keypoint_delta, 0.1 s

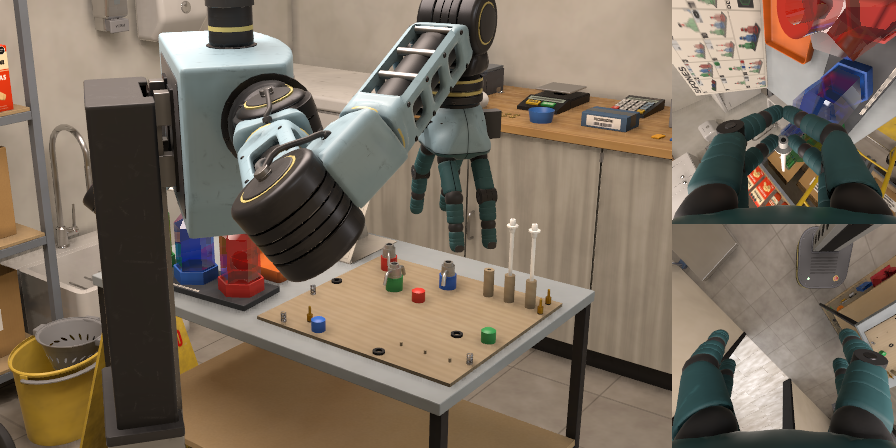R 126 354 1022, 0 100 0, -25 0 97, 112, tips 19 -66 131, 19 66 131, -19 66 131, -19 -66 131. L -297 622 1968, 3 65 76, -39 71 -59, 0, tips 18 5 131, 19 -8 131, -19 -13 131, -19 12 131. Base. Camera 839, 0 33 94, 100 1 0

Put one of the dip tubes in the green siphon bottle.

R500500500500500500500500500r500500500 L500496500t500497499i500504499m500505498r500495498 B500500500
